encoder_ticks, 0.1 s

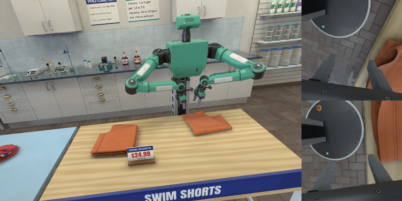R joints 64 43 -100 135 -115 73 2, 294 -103 83, -17 18 -97, 99 5 -16, 62. L joints 73 27 -109 132 65 -66 23, 280 22 88, -16 -22 -96, 98 6 -18, 62. Torso joints 708. Base. Camera 1464 -470 741, -90 7 -44, 12 99 -8
2778,2537,907,3586,745,2881,2067,62,2882,2357,803,3552,2788,1298,2309,62,708,0,0,2048

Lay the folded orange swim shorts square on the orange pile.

2781,2537,910,3579,753,2880,2059,62,2886,2361,804,3546,2796,1301,2298,62,708,0,0,2048
